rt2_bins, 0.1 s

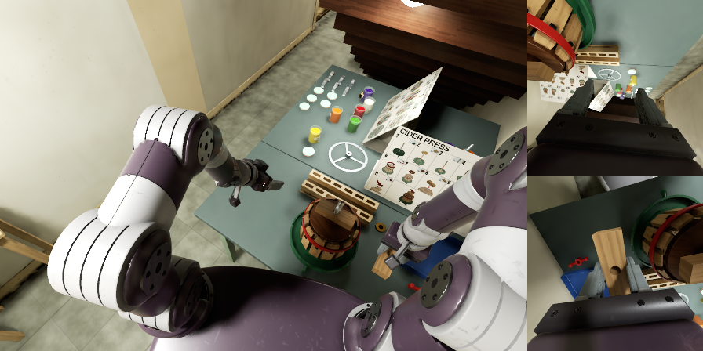R 292 -289 266, -1 -1 -100, 44 90 -2, 40. L 466 79 294, 52 -42 -74, 62 79 -1, 74. Base. Camera 13 13 969, 56 11 -82, 19 -98 0

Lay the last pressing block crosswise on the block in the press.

0 136 140 146 128 128 129 175 128 128 128 128 128 128 53 128 128 128
